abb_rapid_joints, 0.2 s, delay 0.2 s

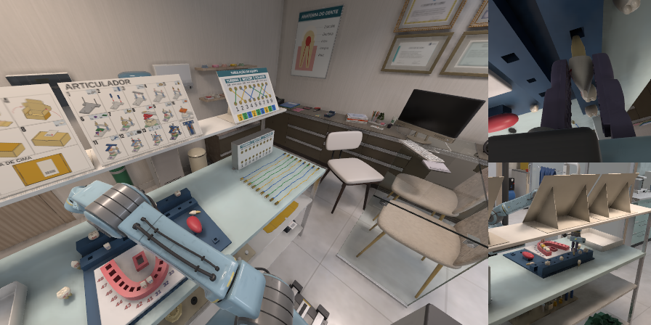R joints -28 56 -11 64 -33 70 -81, 700 196 99, 18 -31 -93, 98 3 18, 17. Torso joints 509. Base. Camera 5 124 696, 61 -57 -56, -68 -73 0
MoveAbsJ [-27.8,55.6,-10.7,63.5,-33.0,69.5,-80.5], vmax, fine, tool0;
g_MoveTo 17.3;
Set_torso [509.2];
Set_base [0.0,0.0,0.0];

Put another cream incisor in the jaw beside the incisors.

MoveAbsJ [-37.1,44.9,-16.4,86.4,-30.1,52.8,-59.7], vmax, fine, tool0;
g_MoveTo 0.0;
Set_torso [510.1];
Set_base [0.0,0.1,0.0];
